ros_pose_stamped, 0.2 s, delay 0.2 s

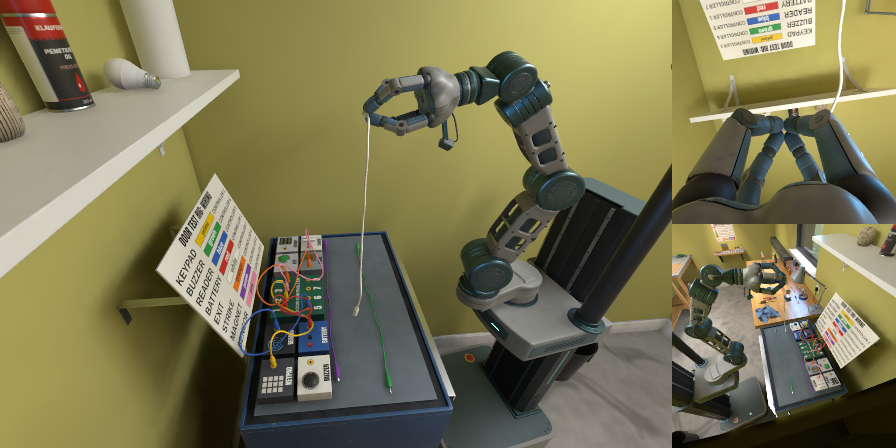R 562 -11 1529, 97 -15 -21, 26 56 79, 8, tips 0 -13 155, 12 0 156, 0 13 156, -12 0 156. Base. Camera 771 561 1676, -19 -81 -55, -97 23 -1
pose: {position: {x: 0.5624, y: -0.0113, z: 1.5288}, orientation: {x: 0.402, y: 0.667, z: 0.240, w: 0.580}}
gripper: {position: 0.0078}
thumb: {thumb_x: 0.0000, thumb_y: -0.0135, thumb_z: 0.1553}
index: {index_x: 0.0124, index_y: 0.0000, index_z: 0.1559}
middle: {middle_x: 0.0000, middle_y: 0.0133, middle_z: 0.1556}
ring: {ring_x: -0.0123, ring_y: 0.0000, ring_z: 0.1557}
base: {forward: 0.0000, left: 0.0000, turn_left: 0.000}

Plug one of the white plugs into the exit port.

pose: {position: {x: 0.5625, y: -0.0115, z: 1.5287}, orientation: {x: 0.402, y: 0.667, z: 0.240, w: 0.580}}
gripper: {position: 0.0000}
thumb: {thumb_x: 0.0000, thumb_y: 0.0105, thumb_z: 0.1393}
index: {index_x: -0.0245, index_y: 0.0000, index_z: 0.1258}
middle: {middle_x: 0.0000, middle_y: -0.0227, middle_z: 0.1266}
ring: {ring_x: 0.0237, ring_y: 0.0000, ring_z: 0.1257}
base: {forward: 0.0001, left: 0.0000, turn_left: 0.000}
